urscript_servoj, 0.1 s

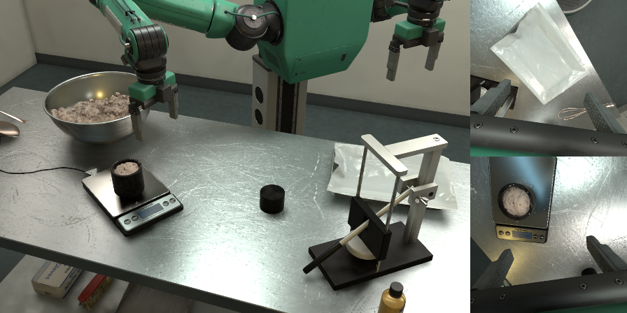R joints 44 118 -43 110 110 -87 -28, 334 -629 1117, 0 0 -100, -48 88 0, 110. L joints 117 10 -91 84 -64 96 -105, 543 -50 1222, 0 0 -100, 0 100 0, 110. Torso joints 642. Camera 1347 -920 1758, -73 36 -58, 45 89 -1
servoj([0.7677, 2.0540, -0.7505, 1.9210, 1.9195, -1.5190, -0.4900]) # right
rq_move(0) # right
servoj([2.0396, 0.1782, -1.5903, 1.4597, -1.1191, 1.6817, -1.8386]) # left
rq_move(0) # left
set_torso([0.642])

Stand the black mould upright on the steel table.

servoj([0.8035, 2.0549, -0.8907, 1.8684, 1.8833, -1.4479, -0.7233]) # right
